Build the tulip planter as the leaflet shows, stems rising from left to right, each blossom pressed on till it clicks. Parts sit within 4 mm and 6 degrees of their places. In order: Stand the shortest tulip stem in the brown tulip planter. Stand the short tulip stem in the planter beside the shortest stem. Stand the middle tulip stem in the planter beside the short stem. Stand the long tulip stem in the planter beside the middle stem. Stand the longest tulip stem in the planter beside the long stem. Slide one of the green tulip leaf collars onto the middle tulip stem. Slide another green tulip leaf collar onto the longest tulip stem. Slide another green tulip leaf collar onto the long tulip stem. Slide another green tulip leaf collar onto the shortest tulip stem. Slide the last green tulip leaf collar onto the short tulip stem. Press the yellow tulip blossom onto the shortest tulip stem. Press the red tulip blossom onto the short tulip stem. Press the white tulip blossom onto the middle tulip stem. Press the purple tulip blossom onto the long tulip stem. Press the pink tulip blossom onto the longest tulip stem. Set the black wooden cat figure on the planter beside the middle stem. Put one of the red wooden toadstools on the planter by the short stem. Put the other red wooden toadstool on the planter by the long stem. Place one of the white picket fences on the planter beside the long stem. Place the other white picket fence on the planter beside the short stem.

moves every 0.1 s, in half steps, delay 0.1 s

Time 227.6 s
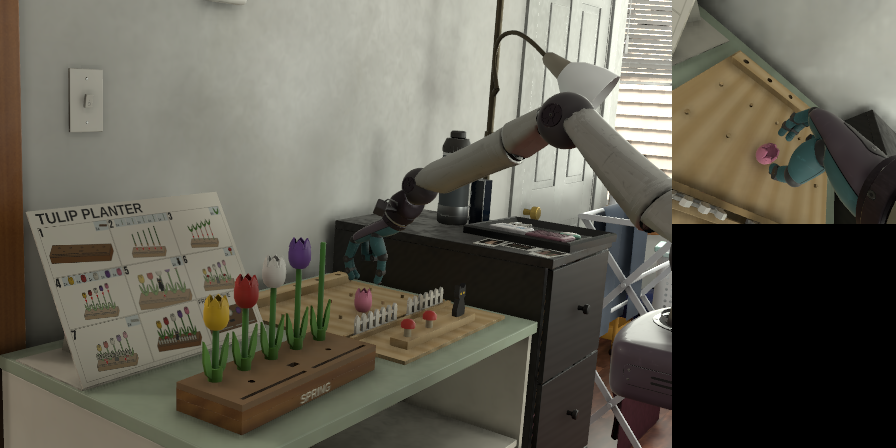C510 R519606668500600500420500560046t515516624i524577625m506577626r490541566l479539559e600514599

R501506498
hold
hold
hold
hold
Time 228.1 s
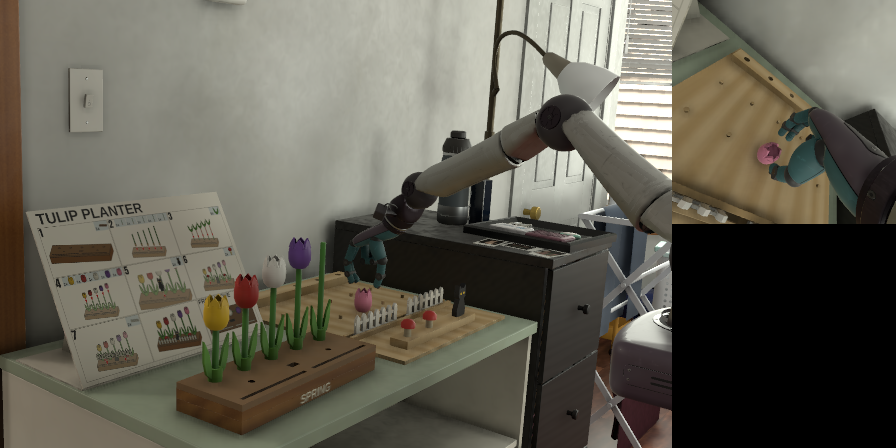C510 R518606668500600500420500560046t515516624i524577625m506577626r490541566l479539559e600515599

hold
R501498498
hold
R499498497
hold
R501498498
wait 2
R503516499
R503534499
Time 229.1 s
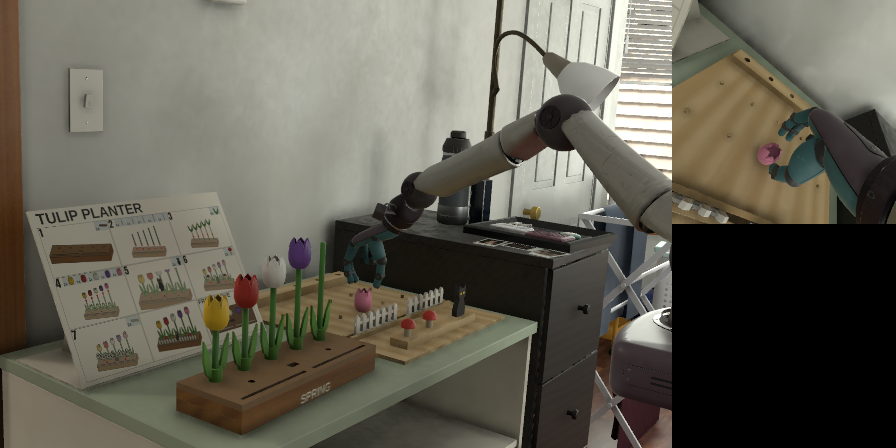C510 R518607667500600500420500560046t515516624i524577625m506577626r490541566l479539559e600515599

R503550499
R500548500
R500534500
hold
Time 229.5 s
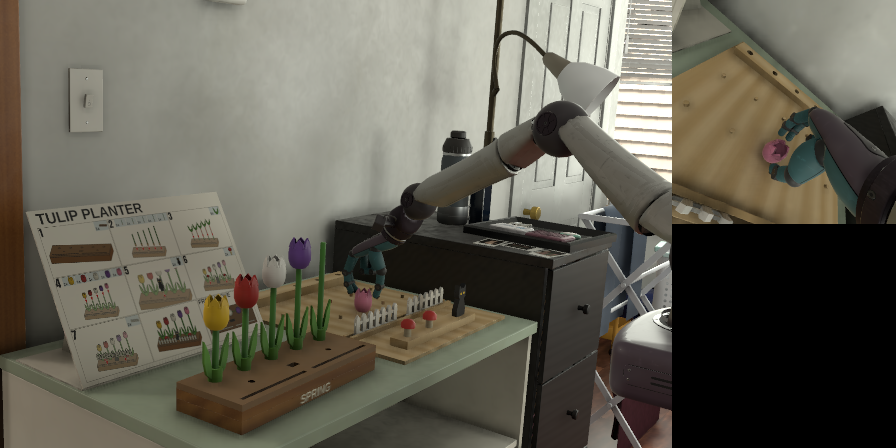C510 R518615668500600500420500560046t515516624i524577625m506577626r490541566l479539559e599519601

R503504499
Rt500505500i500495500m500495500
hold
Rt500505500i500495500m500495500
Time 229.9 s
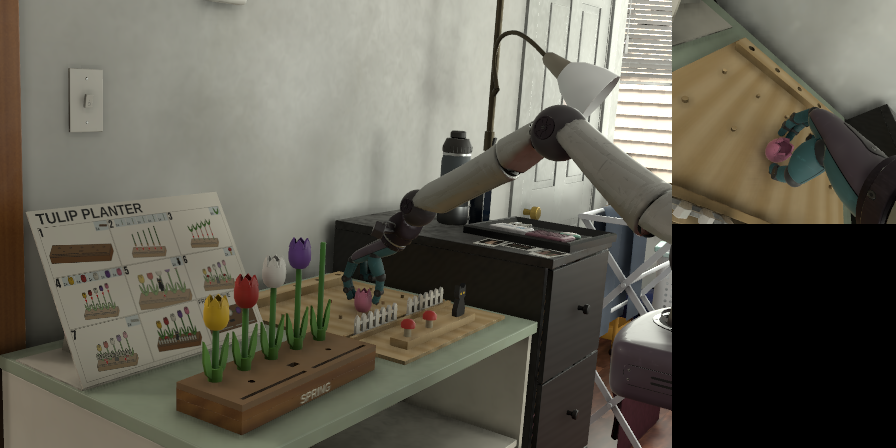C510 R518615668500600500420500560039t515520624i524574625m506574626r490541566l479539559e599519601

Rt500504500i500495500m500495500
Rt500503500i500495500m500495500
Rt500504500i500498500m500495500
Rt500506499i499498500m500497499
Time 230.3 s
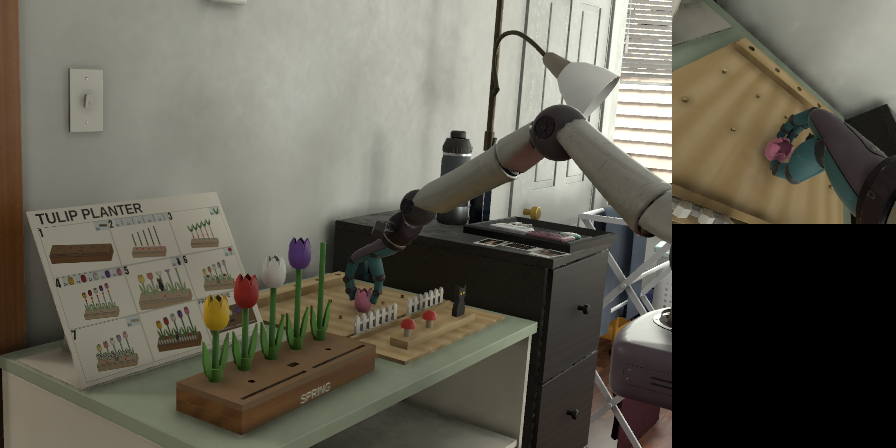C510 R518615668500600500420500560033t515522625i524570625m506569626r490541566l479539559e599519601

Rt501519495i498492498m500492497r500500498l500501498
Rt503530490i498485496m500486494r500500497l501500497
Rt502524492i499487496m500488495l501501497
Rt502523493r500500497l501501498
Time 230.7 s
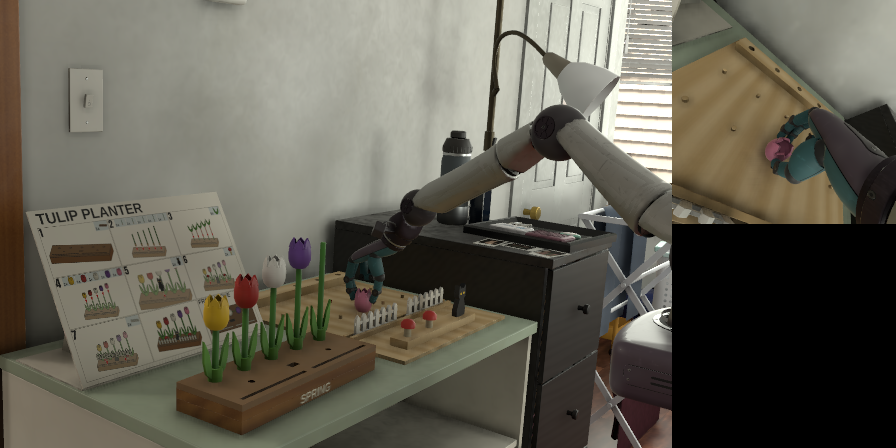C510 R518615668500600500420500560029t515525624i524569625m506569625r490541564l479539557e599519601

R501492498i498487497r500500497l501500498
R501486498l500500498
R501478498r500500497l500500498
R503478499
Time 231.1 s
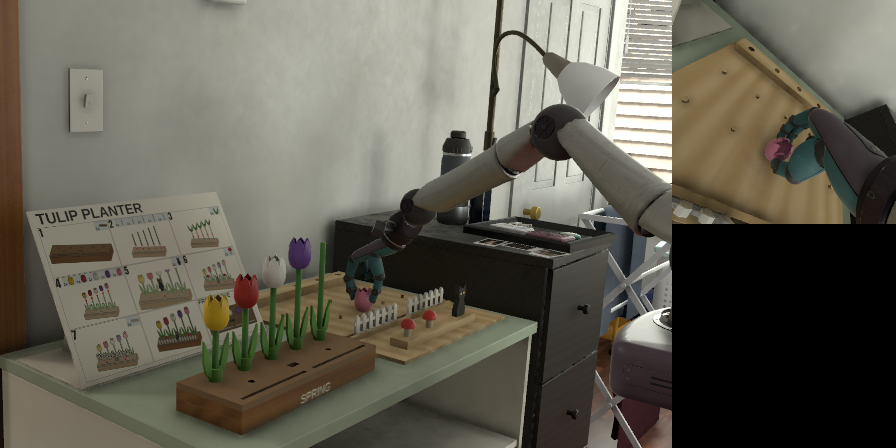C510 R518614667500600500420500560029t515524624i524569625m506568625r490540561l479540554e599518601

R502484501r500501497l500501498
hold
R500496500
Rr500501498l500501499
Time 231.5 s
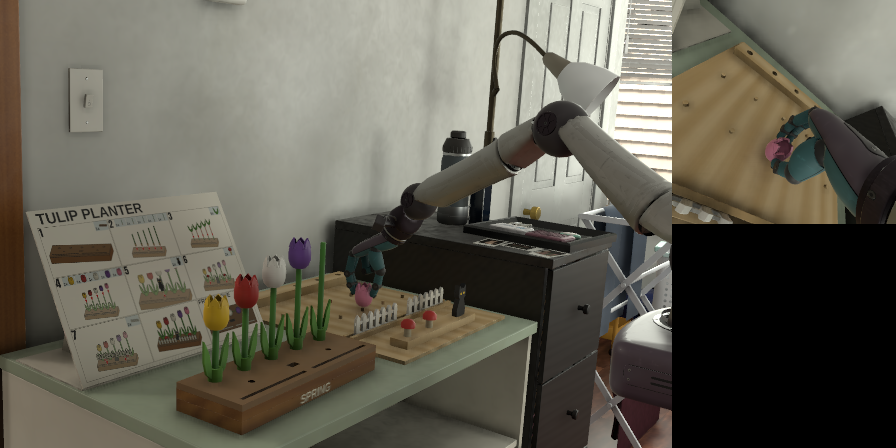C510 R518612668500600500420500560029t515524624i524569625m506568625r490541557l479541552e599518600

hold
hold
R499482485
R493464470
R486440444
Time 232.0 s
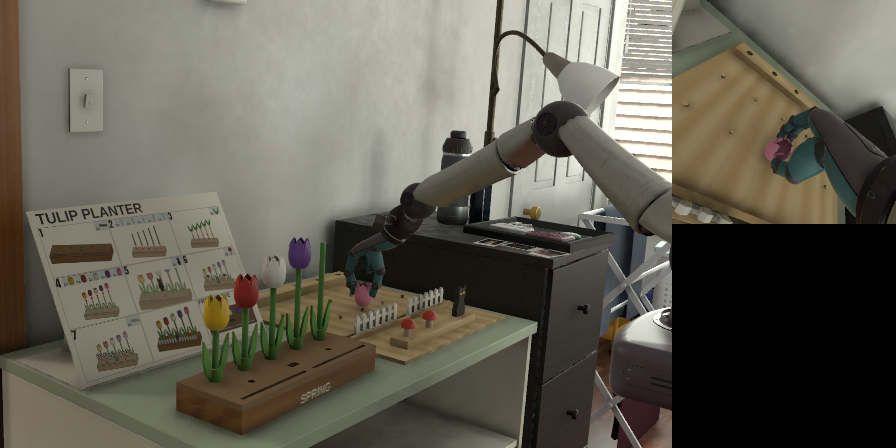C510 R518611667500600500420500560029t515524624i524569625m506568625r490542556l478542551e599515599

R481426421500498500500
R476418405
R474416398
R471416395500498500500
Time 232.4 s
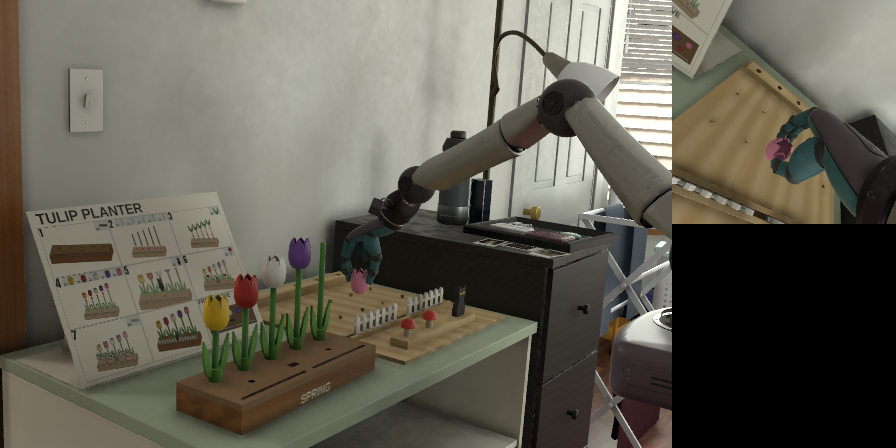C510 R514597652500600500419500559029t515524624i524569625m506568625r490542556l478542551e598503588

R472416393r499501500
R472416393497496501500m499489496
R474416393
R476418394t502525493i499486496m500488496
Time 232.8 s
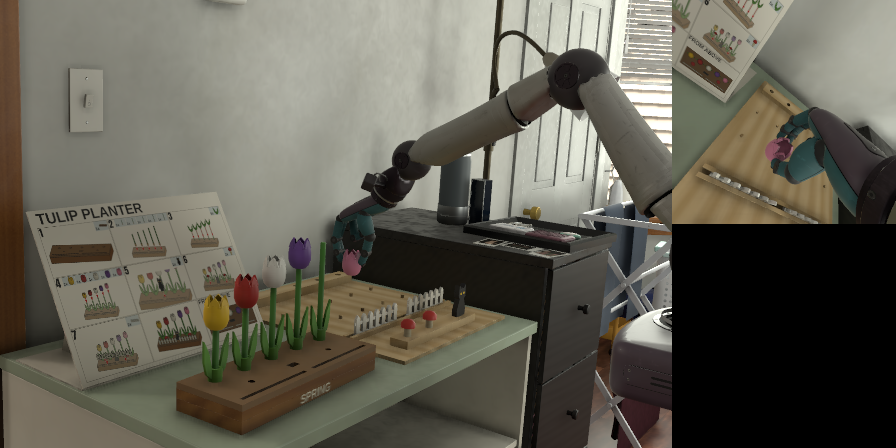C510 R509583634499600500418499558029t515524624i524569626m505568625r490543556l478542551e599493575

R474416393500498500500t501523493i499487496m500489496
R474416393500496500500
R474416393
R476418394497496501500
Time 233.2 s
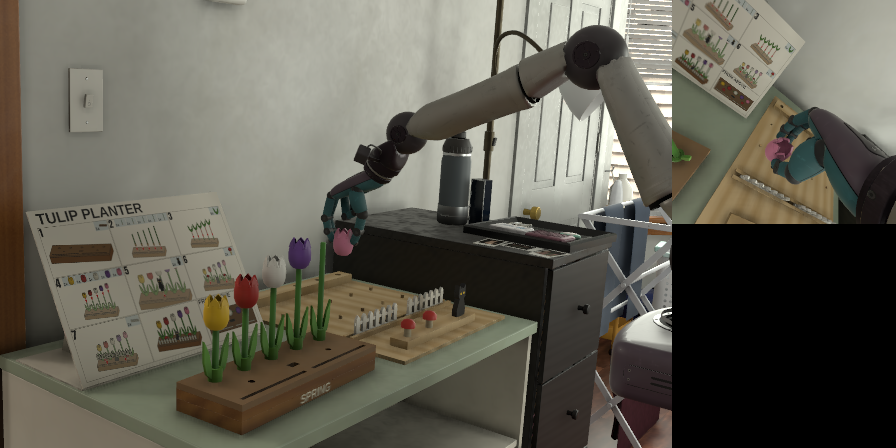C510 R505571618499600500418499557029t515524624i524569625m506568625r489543556l478542551e601486562

R474422391497496501500
R474432387497496501500
R475446385
R480472400
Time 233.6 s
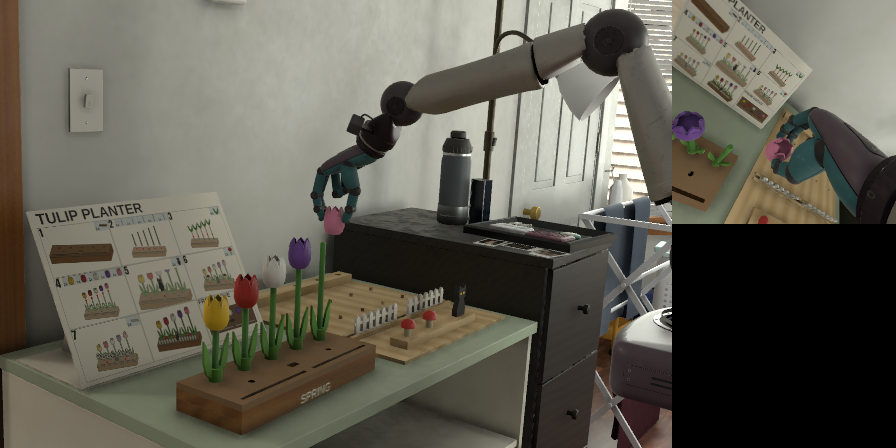C510 R500559599498600499416499555029t515524624i524569625m506568625r489543556l478542551e604481552

R485496421500498500500
R493514453
R499520478
R502518494
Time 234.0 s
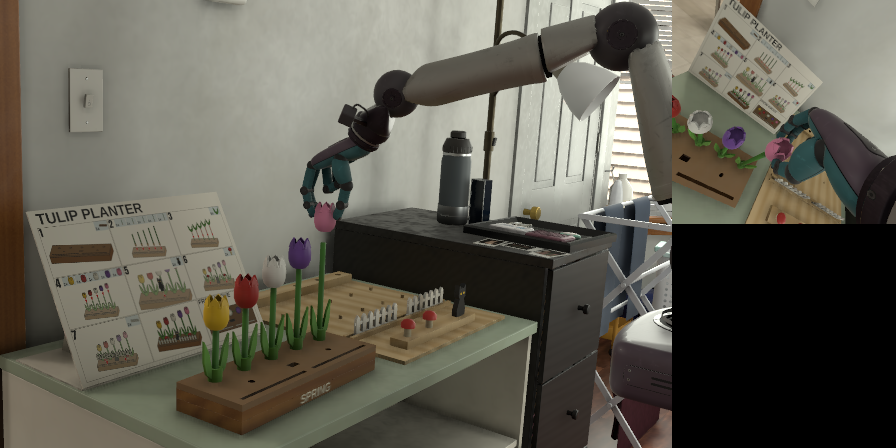C510 R497559586498600499416499554029t515524624i524569625m506568625r489543556l478542551e604481548

R503512499
hold
R502502501
hold
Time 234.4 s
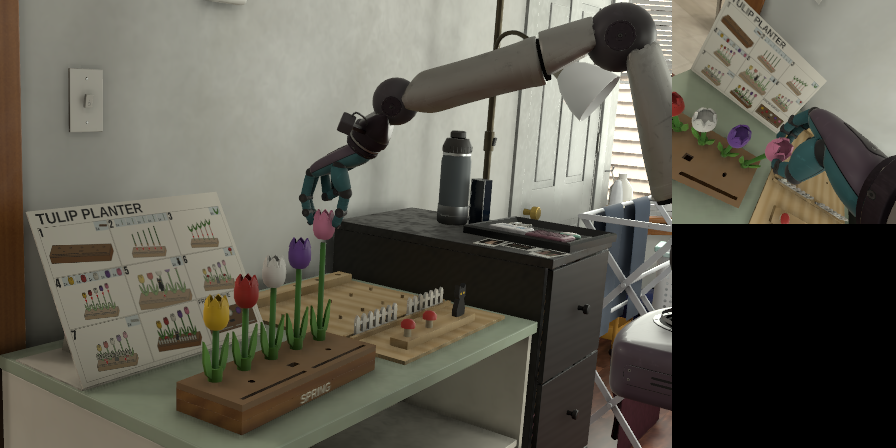C510 R497560586498600499416499554029t515524624i524569625m506568625r489543556l478542551e603481548

Rt503523493
hold
hold
hold
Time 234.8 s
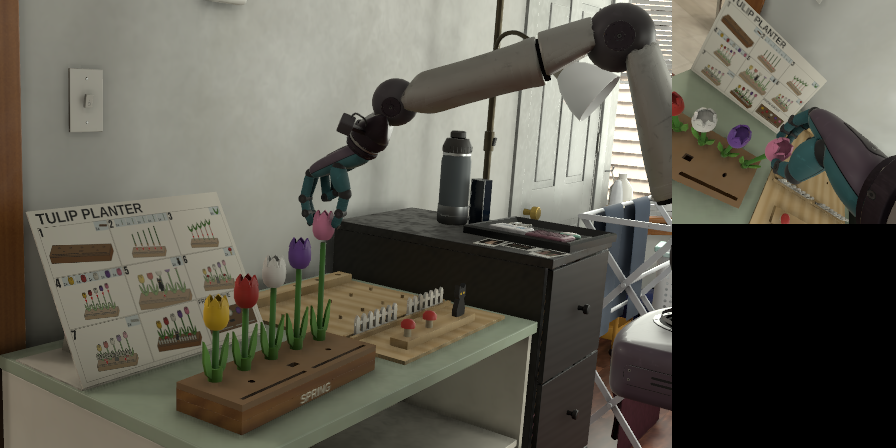C510 R497560586498600499416499554029t515524624i524569625m506568625r489543556l478542551e603481548

hold
R504498501
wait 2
R504500501
R504502501
R504504501501500498500
hold
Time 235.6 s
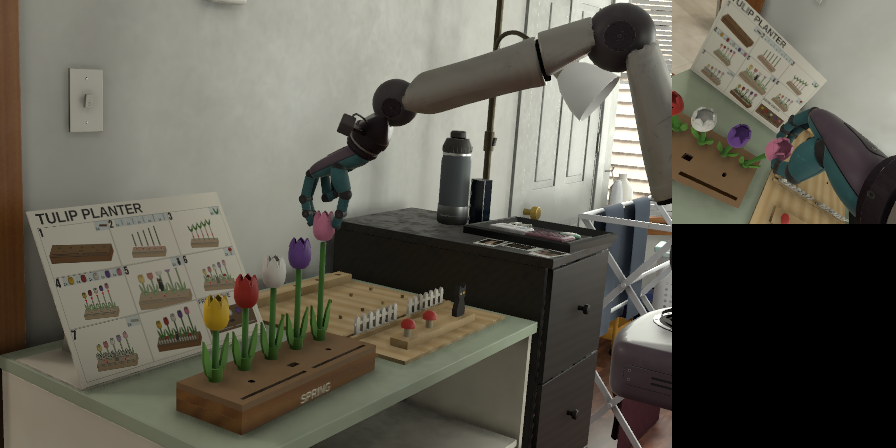C510 R497561586498600499416499554029t515524624i524569625m506568625r489543556l478542551e603481548

R504504499
R504506499
R504510501
R502512501
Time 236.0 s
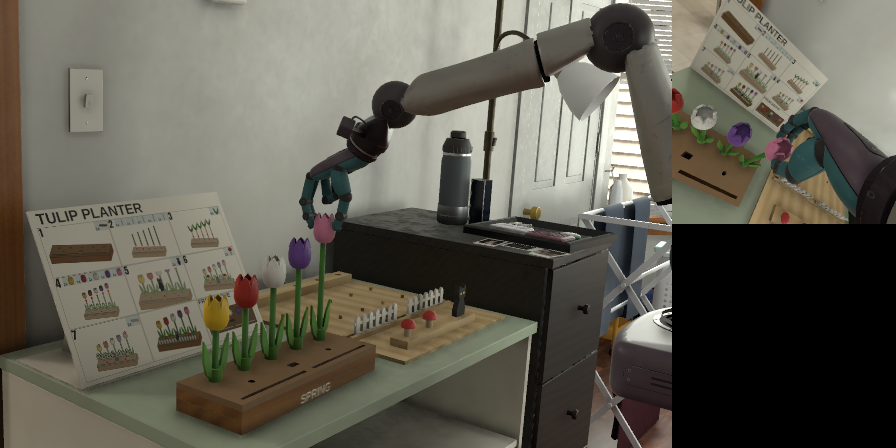C510 R497562586499600499416500554029t515524624i524569625m506568625r489543556l478542551e602481548

R502514501
R502514501
R502512501
hold
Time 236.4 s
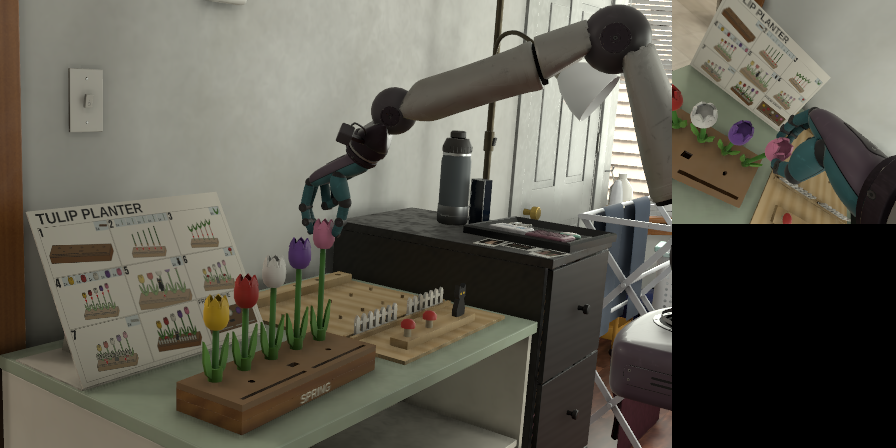C510 R497565587499600499416500554029t515524624i524569625m506568625r489543556l478542551e601482548

R504502499
R504500499
hold
hold
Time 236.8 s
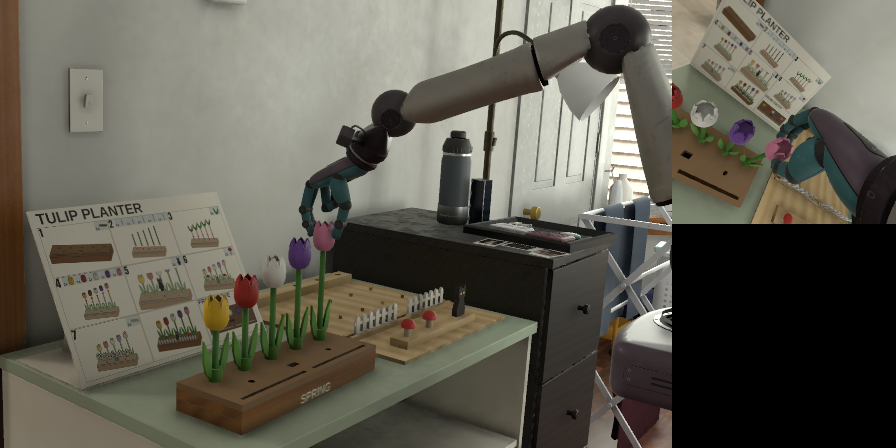C510 R497565586499600499416500554029t515524624i524569625m506568625r489543556l478542551e601482548

R502508501
R502518501t502526492i498486496m500488496
R504522501t503529490i498484495m500486495
R504524501t503533489i497482495m500485495
Rt504534487i497482494m500484494
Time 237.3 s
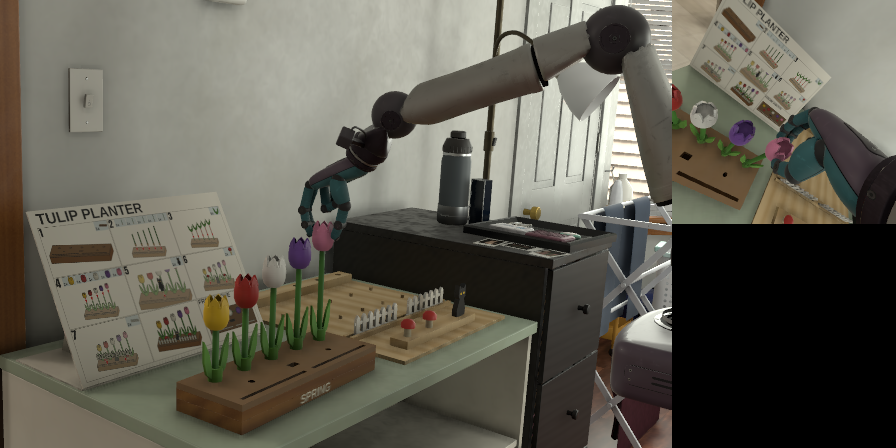C510 R497566587498600499416499554029t515524624i524569625m506568625r489543556l478542551e601482548

hold
R506522500i498482495m499483493
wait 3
R504508499
R504498499t502526492i498486497m500487496
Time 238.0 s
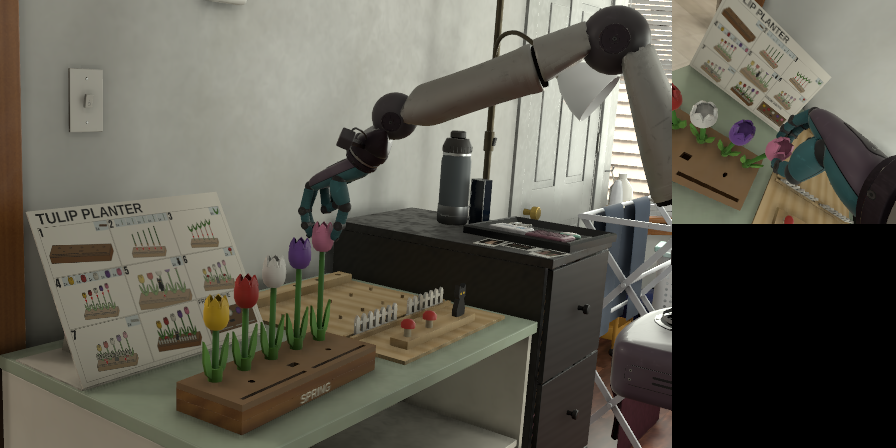C510 R497566586498600499416499554029t515525624i524569625m506568625r489543556l478542551e601482548

R504496501t501509498i499495499m500495499
Rt500499500i500501500m500501500
Rt500497500i500503500m500503500
Rt500496500i500505500m500505500
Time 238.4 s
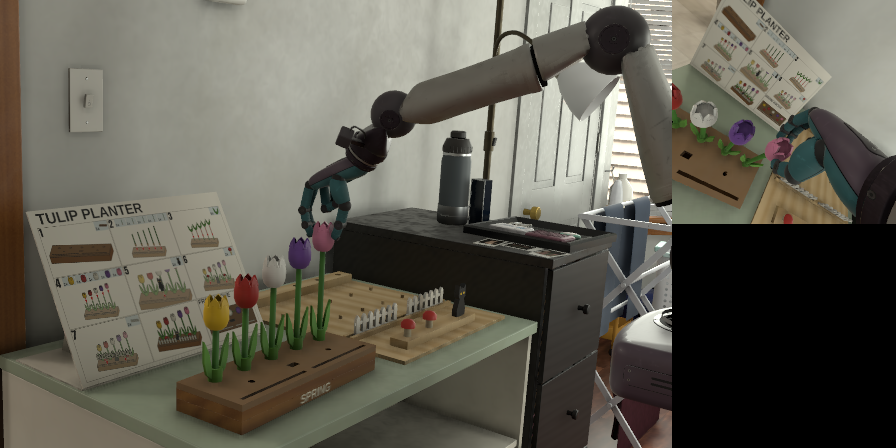C510 R497565587499600499416500554033t515522624i525571626m506570625r489543556l478542551e601482548

R504498499t500495500i500507500m500507500r500499502l500499501
Ri499504500m500505500r500498506l501498505
Rt500498500m500502500r500499504l500499504
R504496501l500499503
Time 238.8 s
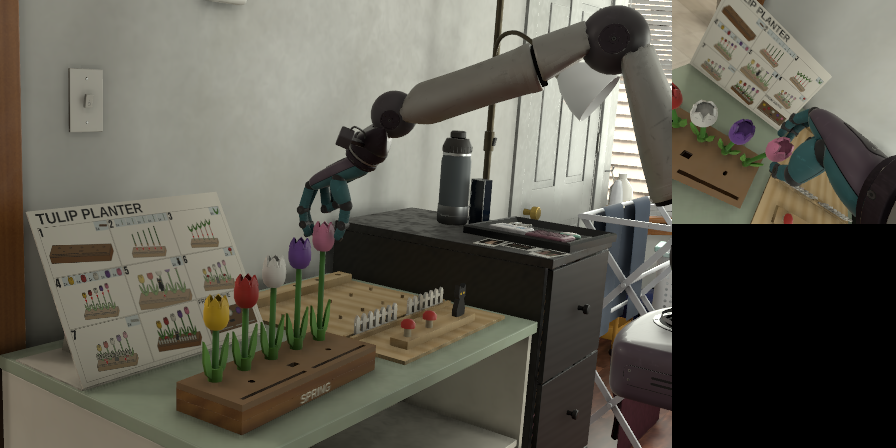C510 R497565586499600499416500554044t515518624i524577626m506576625r490541560l478540554e601482548

R509484510500506500500i500499500r500500502l500500502
R517470519499514502500
R528460535497526501500l501500502
R539460547497538503500r500499504l501499503
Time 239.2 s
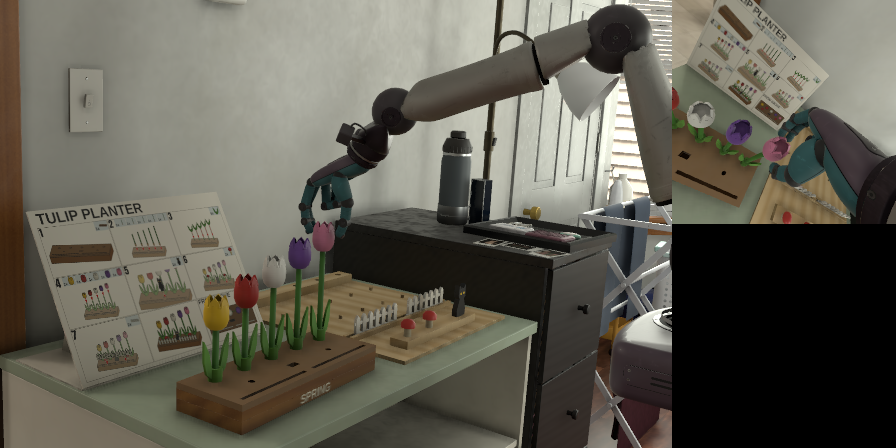C510 R499563588499600499418500558043t515517624i524576626m506576625r490541563l478540557e603481547

R547468559495544502500t500509499i500495499m500496499r500499502l501500502
R554478563497548503500t500503500i500498500m500498500r500500502l500500502
R562492571495548502500t501511499i499494499m500494499r500500499l500500499
R565502574497548503500t500498501i500501501m500500501r500500501l500500501
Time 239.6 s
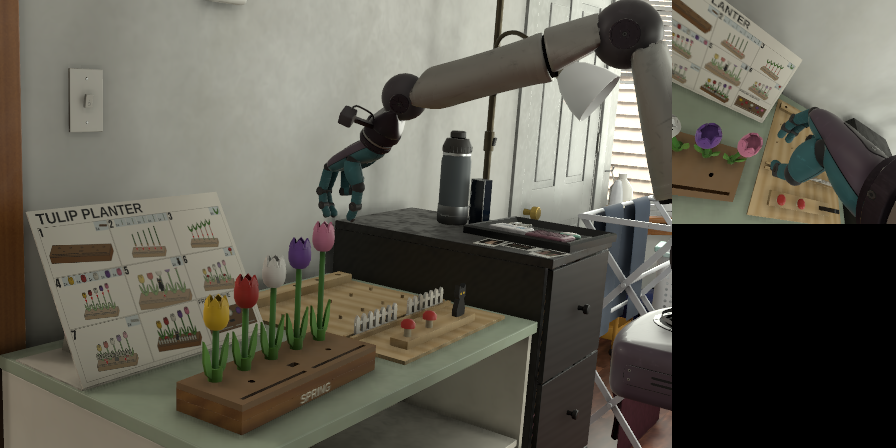C510 R506558598497600497436500577036t515522624i524573625m506573625r490540565l478539559e605480545

R571510576497548503500i500501500m500501500l501500500e508498503
R571516576497548503500
R575522577497548503500
R576526580499548504500
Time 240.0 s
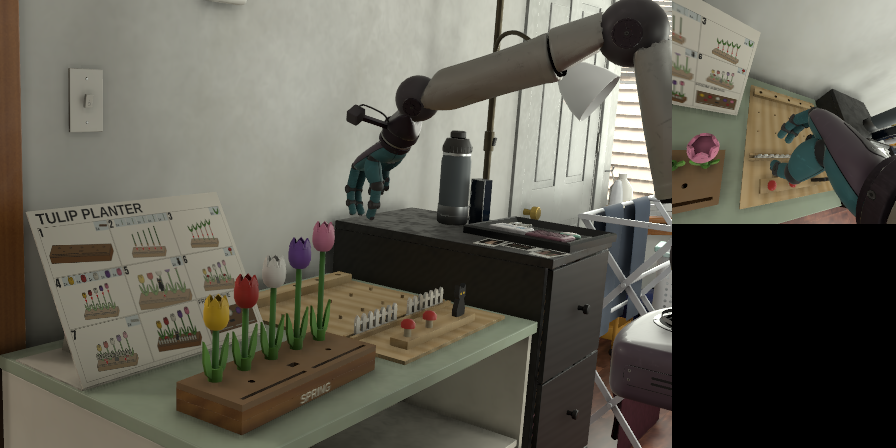C510 R519560612493600496463501593037t515521625i523573625m506573625r490540566l479539559e606479545

R578530580499548504500
R579532578499548504500
R577532576499550504500
R578534574499548504500
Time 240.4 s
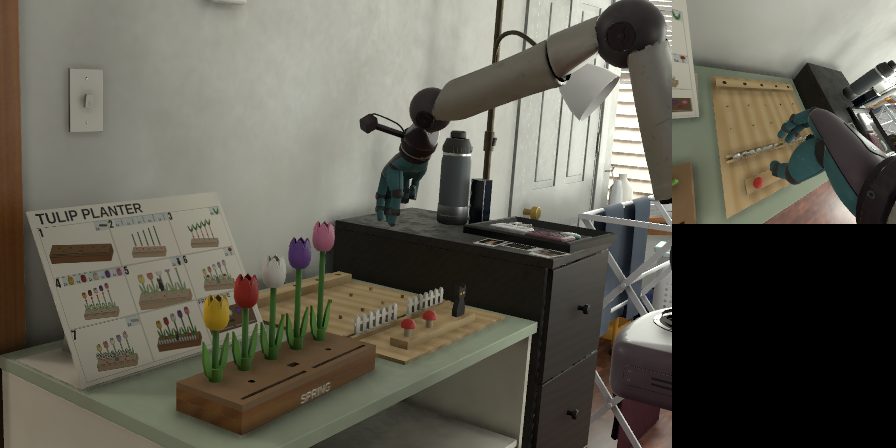C510 R530565624490599497487502599037t515521625i523573625m506573625r490540566l479539559e604480546

R577536571499548504500
R576538569499548504500
R575540564501550504500
R574542560501548504500
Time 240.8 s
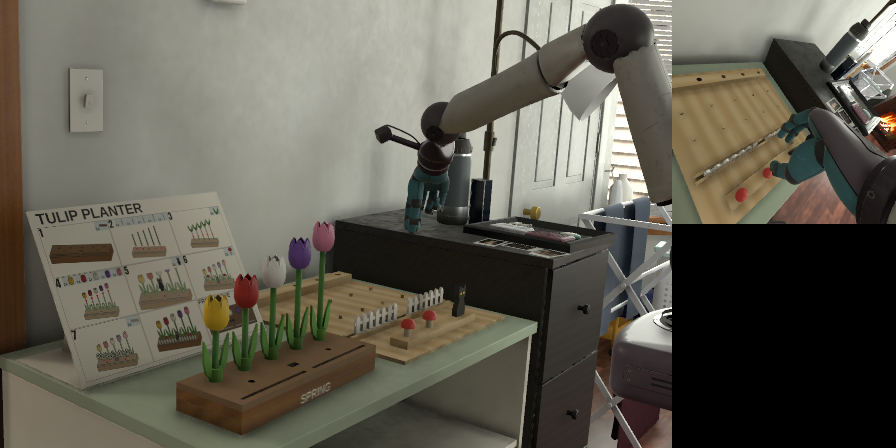C510 R542571636487599499515503599037t515521625i523573625m506573625r490540566l479539559e600483549

R573544553501548504500
R572548549501548504500
R570552543501548503500
R569554539503548503500
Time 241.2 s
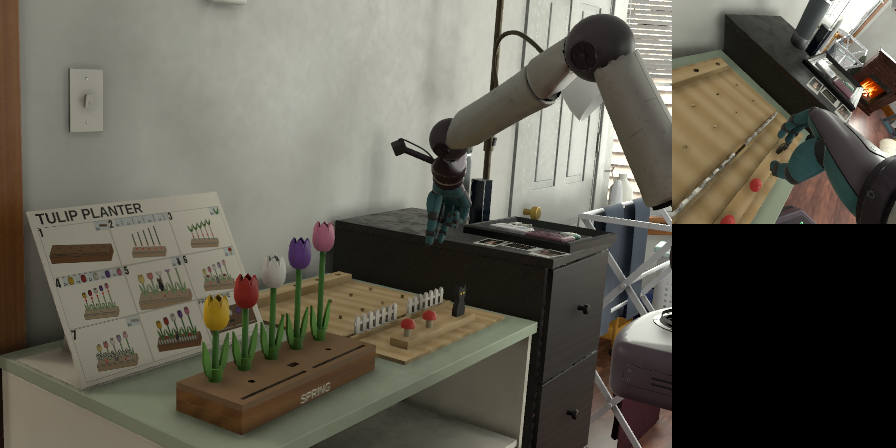C510 R554579645485599503542504591037t515521625i523573625m506573625r490540566l479539559e594487552

R567556534503548503500
R565560531502548505500
R558560529501542503500
R547558523501534503500
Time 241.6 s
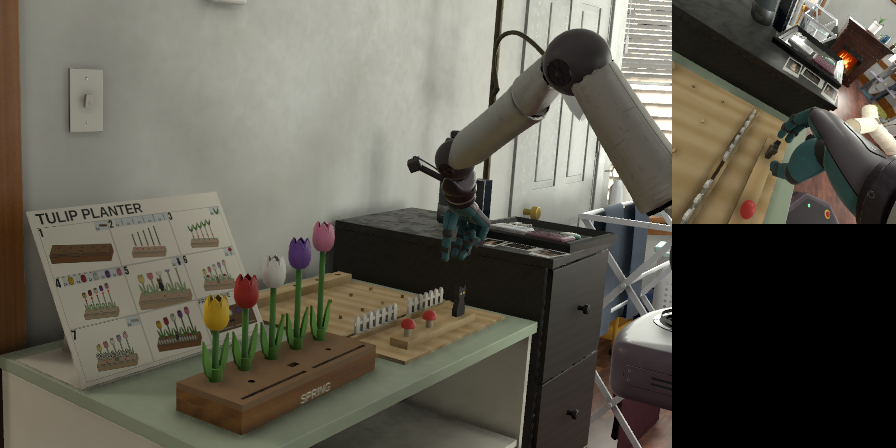C510 R566590652484598509568504573037t515521625i523573625m506573625r490540566l479539559e587493556

R531546515502522501500
R517534506
R506520500
R503512499
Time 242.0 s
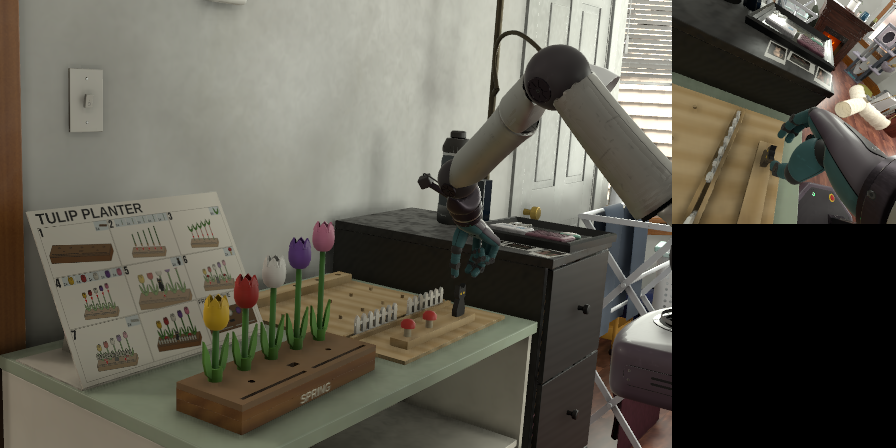C510 R570597654485598512575503566037t515521625i523573625m506573625r490540566l479539559e583497558

hold
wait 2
R502500501
hold
hold
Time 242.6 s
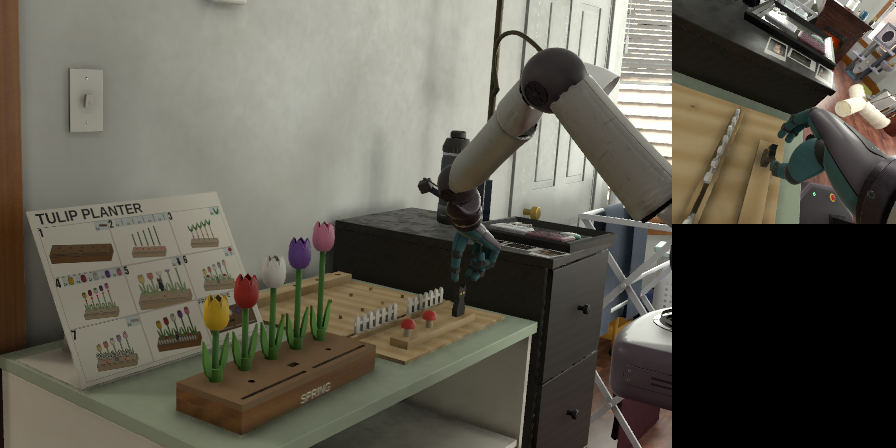C510 R569598654485598512575503567037t515521625i523573625m506573625r490540566l479539559e583498558

R500502500
hold
hold
R503498499
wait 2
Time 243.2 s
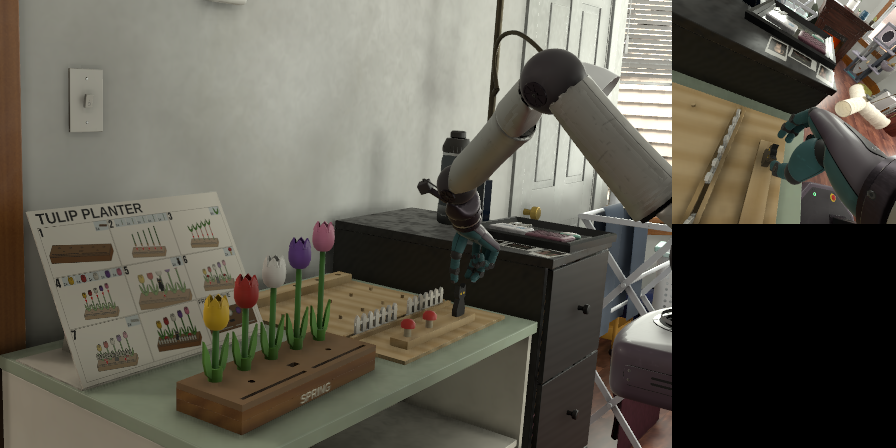C510 R569598654485598512575503567037t515521625i523573625m506573625r490540566l479539559e583498558

R503514499
R502528501
R502538501
R502536501499500502500
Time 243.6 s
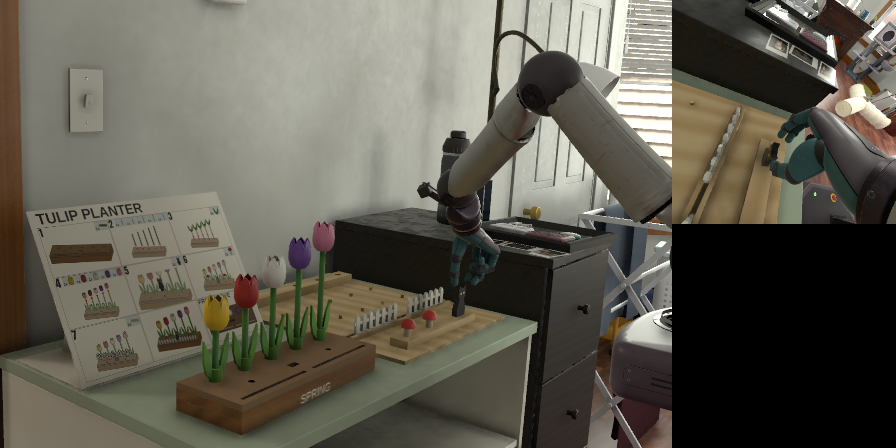C510 R569603654485598512575503567037t515521625i523573625m506573625r490540566l479539559e581500559

R501524498
R503512499
hold
hold
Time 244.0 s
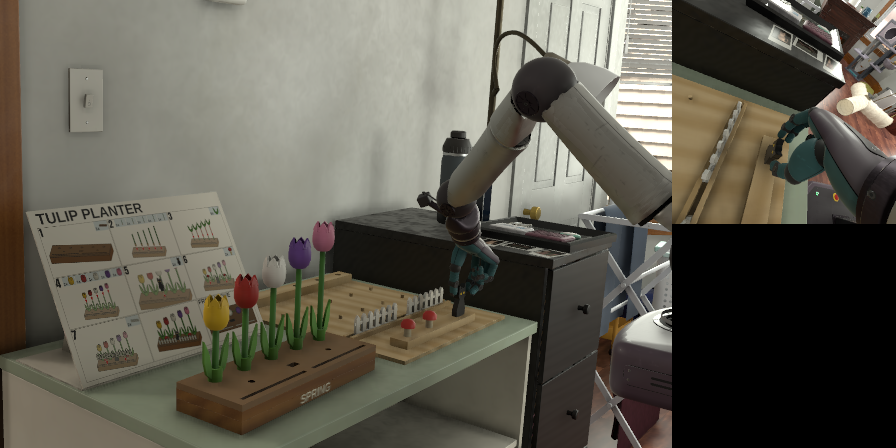C510 R569605654484598511575504567037t515521625i523573625m506573625r490540566l479539559e580501560

Rt500513500i500489500m500489500
hold
Rt500505499i500492500m500492500
Rt501505498i499498499m500500499r500500499
Rt502513496i499495498m500499498r500500497l500500498
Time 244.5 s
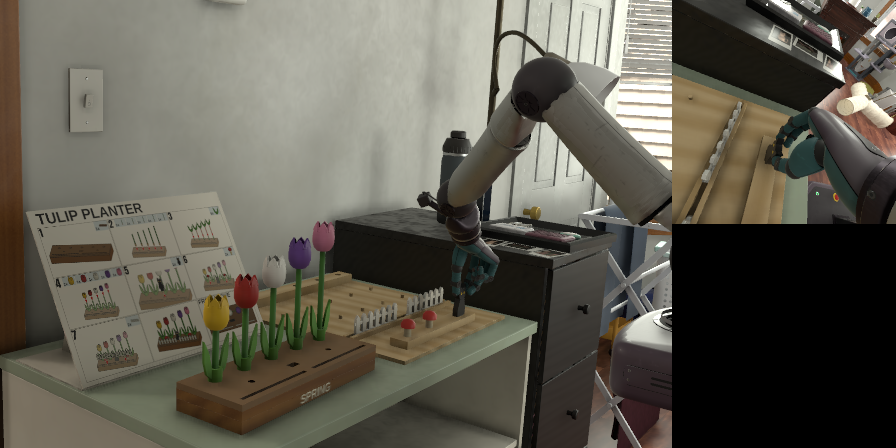C510 R569605654484598511575504567022t514528624i524566626m506563625r490540566l479539559e580501560

Rt503521493i499492497m500495497
R503494499t502518495i499490497m500495498r500500497l501500497
R503486499i498486496m500496499r500500497
R502476501t503513496i497484496m500498500l501501498
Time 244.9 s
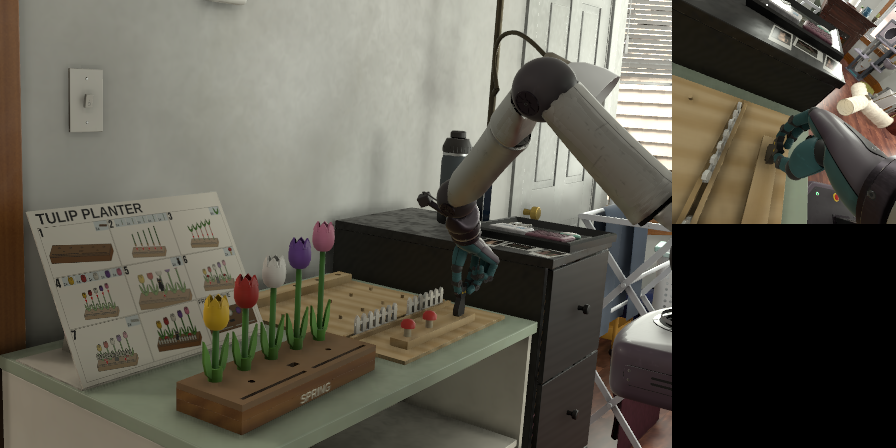C510 R569605654484598511575504567016t514534623i525569626m506559622r490540563l479539557e580501560

R502468501t503514496i497483496m500498500r500500497l500500498
R502472501t504514496l500500498
R503482499r500501497l500500498
hold
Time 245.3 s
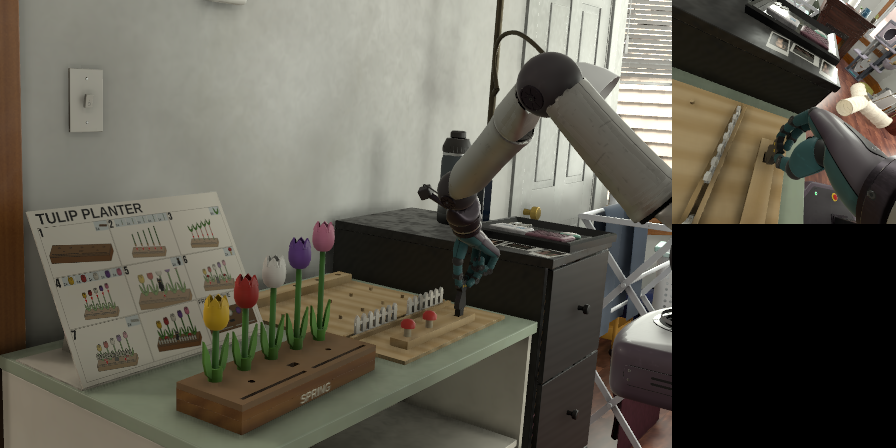C510 R569600654484598511575504566015t514532624i524568626m506557622r490540559l479540554e582499559

Rt504516495r500501498l500501498
hold
hold
R491482488t505516495i498484495r500501499l500501499
R479464476e512482479
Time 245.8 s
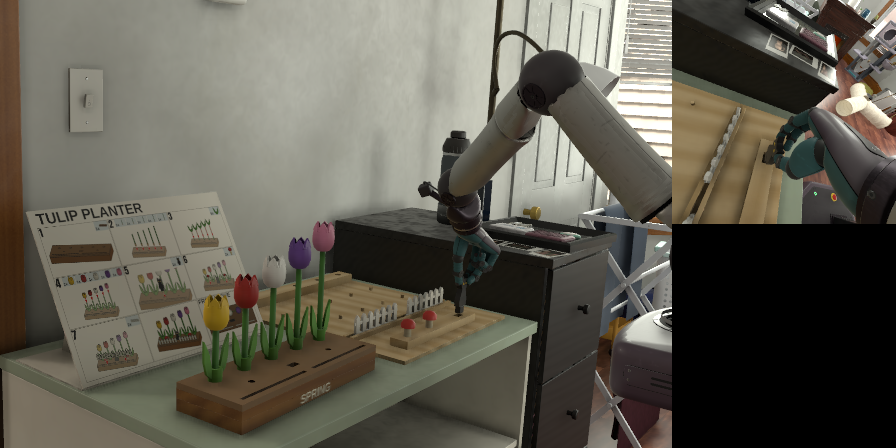C510 R569599654484598511575504566015t514533624i524568626m506557622r490541557l478541552e582498558

R456446449501502498500e513474458
R437442425r500501499
R421446405503502499500
R416454394
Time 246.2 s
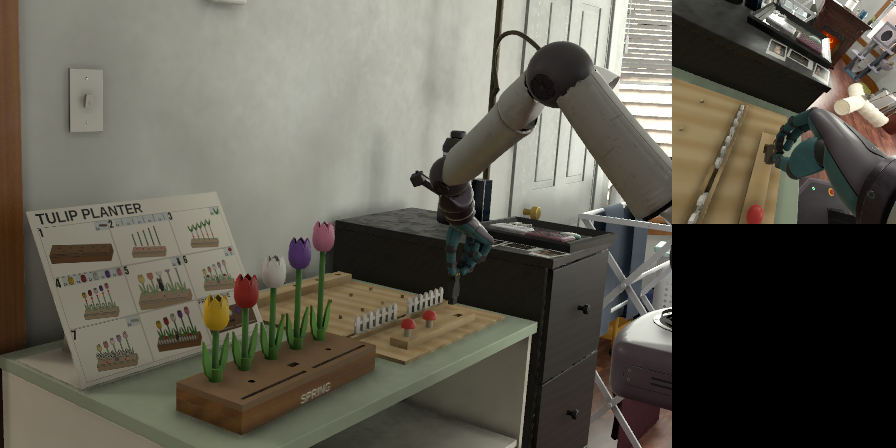C510 R560590643485598512575503566015t514532624i524568626m506557622r490542556l478541551e584494550

R419466387503502499500
R422474384
R426484379501502498500
R428490377
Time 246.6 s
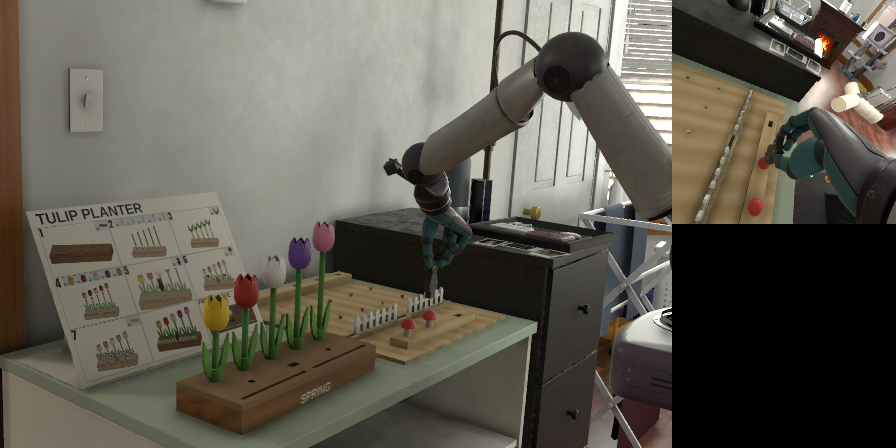C510 R546586624486598514576502565015t514532624i524568626m506557622r490543556l478541551e584493537

R427496377501502498500
R424500378
R421504379503502499500
R418504382
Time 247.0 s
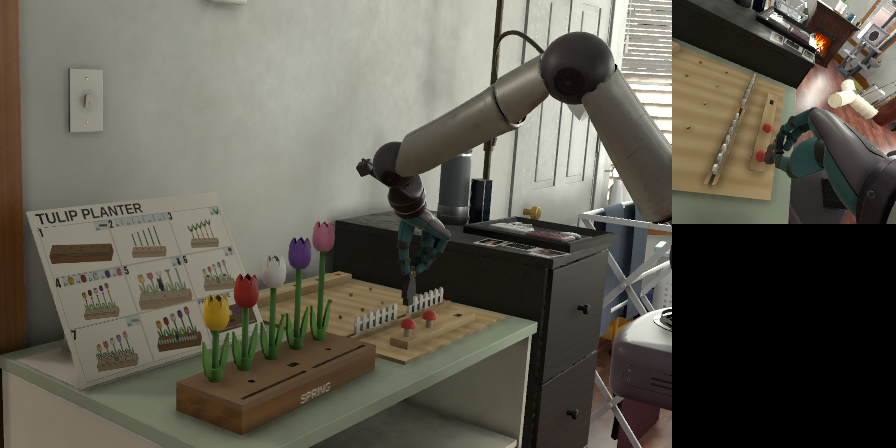C510 R533585603487598515577500564015t514532624i524568626m506557622r490543556l478541551e582495527

R415504386
R410504388500502500500
R409504390t506515495
R407506391500502500500
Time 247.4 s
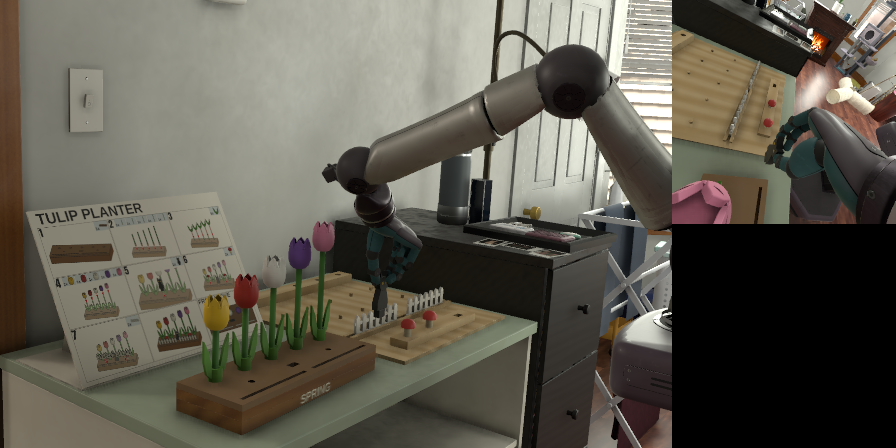C510 R520586586488598516577499564015t514532624i524568626m506557622r490543556l478541551e577501520

R407508391
R406508393502500501500
R406510393502500501500
R407512396
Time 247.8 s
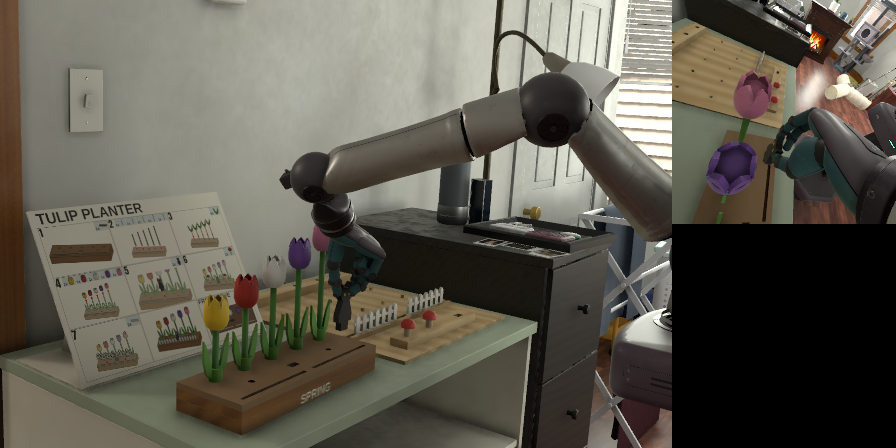C510 R503587568488598517578499563016t516532624i524568626m506557622r490543556l478541551e570513516

R419518410500502500500
R435522426
R461526455t503516495
R483524477500500500500
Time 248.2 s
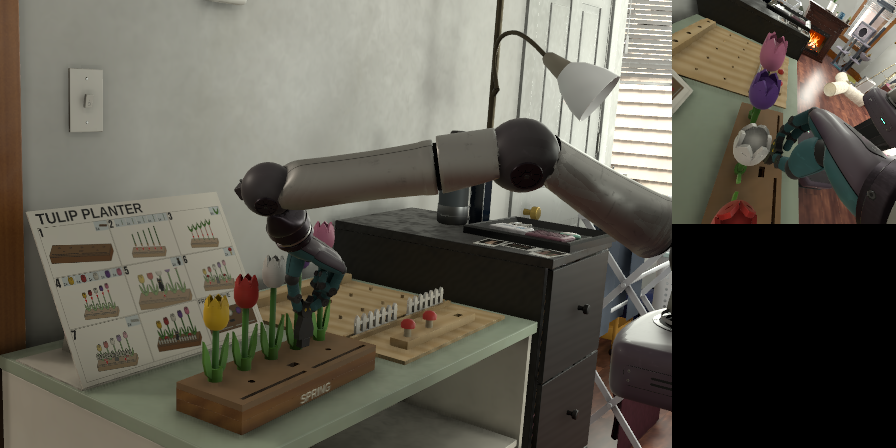C510 R489591553489598518578498562016t516532624i524568626m506557622r490543556l478541551e562528516

R498518495
R502510501
hold
R504502501
